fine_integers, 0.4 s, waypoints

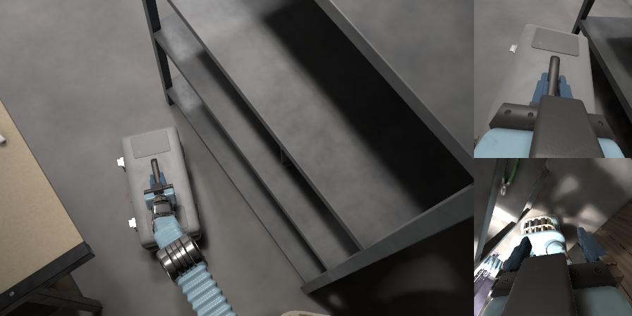R 424 -202 839, 0 0 -100, 0 -100 0, 94. L 607 626 199, 76 35 -54, 42 -91 0, 22. Camera 163 320 1743, 34 3 -94, 17 -98 3
42409,-20226,83875,31415,-9,-22,9400,60725,62570,19863,-25320,-5589,-13837,2191

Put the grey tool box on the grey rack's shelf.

42468,-20205,85568,31421,-10,-10,9400,60647,62417,21166,-25388,-5593,-13842,6
